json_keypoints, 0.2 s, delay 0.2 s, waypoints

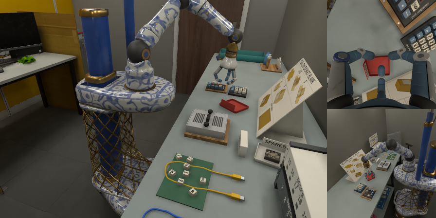R 460 267 102, -5 3 -100, 95 31 -4, 35, tips 0 -26 132, 22 13 133, -22 12 132. Base. Camera 492 -889 521, -28 83 -48, 94 33 2
{"arm": {"points": [466.1, 263.1, 221.3, 433.8, 258.6, 102.6, 485.6, 275.4, 100.4], "thumb": [0.0, -25.5, 132.3], "index": [21.8, 12.6, 132.5], "middle": [-21.8, 12.3, 132.3]}, "base": [0.0, 0.0, 0.000]}

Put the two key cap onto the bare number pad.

{"arm": {"points": [484.9, 200.6, 221.0, 450.9, 196.2, 102.8, 502.6, 213.1, 99.8], "thumb": [0.0, -25.4, 132.3], "index": [22.0, 12.6, 132.6], "middle": [-21.9, 12.5, 132.2]}, "base": [-1.1, -0.3, 0.001]}
